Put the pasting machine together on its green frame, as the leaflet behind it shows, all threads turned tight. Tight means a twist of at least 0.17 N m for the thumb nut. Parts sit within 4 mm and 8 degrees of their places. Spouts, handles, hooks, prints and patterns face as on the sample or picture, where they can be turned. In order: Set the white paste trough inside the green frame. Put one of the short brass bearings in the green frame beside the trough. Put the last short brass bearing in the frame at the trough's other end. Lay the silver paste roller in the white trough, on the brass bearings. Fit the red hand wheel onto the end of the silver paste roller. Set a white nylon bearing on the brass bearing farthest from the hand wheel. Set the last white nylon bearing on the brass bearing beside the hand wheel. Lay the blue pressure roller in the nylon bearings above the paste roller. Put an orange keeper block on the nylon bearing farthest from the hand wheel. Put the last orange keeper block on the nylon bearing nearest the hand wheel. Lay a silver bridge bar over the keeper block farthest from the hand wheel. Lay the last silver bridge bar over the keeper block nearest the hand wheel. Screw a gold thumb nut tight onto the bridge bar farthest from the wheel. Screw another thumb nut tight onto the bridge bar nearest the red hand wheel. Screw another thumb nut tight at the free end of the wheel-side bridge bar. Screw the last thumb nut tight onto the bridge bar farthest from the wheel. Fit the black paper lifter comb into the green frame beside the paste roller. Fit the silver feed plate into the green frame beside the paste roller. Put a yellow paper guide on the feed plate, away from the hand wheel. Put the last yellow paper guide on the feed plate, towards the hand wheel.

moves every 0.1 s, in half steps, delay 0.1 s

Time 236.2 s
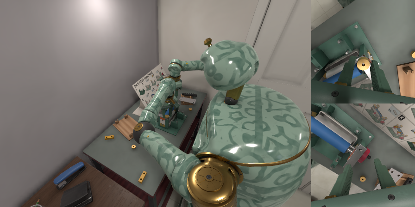C539 R530649449500600499465501594044e600602463 L516657406501600500404501472031e487618341

R482466476 L491452476500492500500
R467474460500498500500 L480454453500486500513
R450490440500496500500 L470462429500478500500
R439506425500494500500 L464472410500472500500
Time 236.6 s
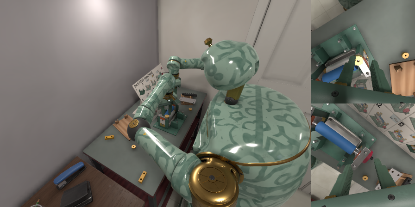C539 R526643444500600499464501593044e594600464 L514648401500600501406500466043e481610338

R435518421500494500500 L459482403499470501500
R435524421500494500500 L459490400497468500500e437480417
R436528420499494501500 L459492400499466499500e442484408
R436528420499492501500 L459494400499464499500e451482406
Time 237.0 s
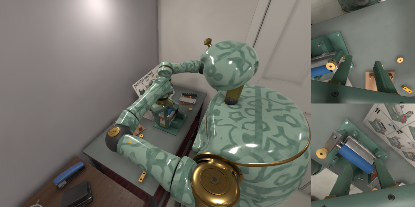C539 R513646428501600499460501592044e575603462 L506644381500600501416500446044e466604321

R438526421499492501500 L461494399497464500500e458478404
R438528421501494501500 L462494400497464500500e464480399
R436528422501494501500 L461494402499464499500e472482393
R435526421499492501500 L459494400499466499500e480484386
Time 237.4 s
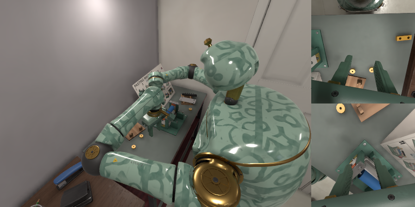C539 R499653411501600499455501589044e555607455 L497642360500600501432501426044e457601300

R438526421499492501500 L459500400497468500500e488492387
R436528422500492503500 L462508406497472500500
R436528422500492503500 L469522422497478500500
R436530422500494500500 L477532442497482500500
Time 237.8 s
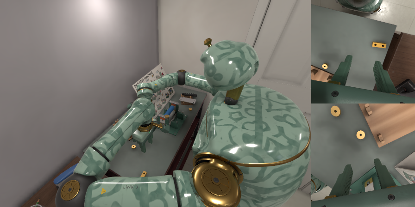C539 R485659394501600499450501587044e537611442 L488642340500600501451501413044e454599276

R438534427500494500500 L488534467500488500500
R441540430500494503500 L495530486500494500500
R452548441500496503500 L499518496
R465550458499496501500
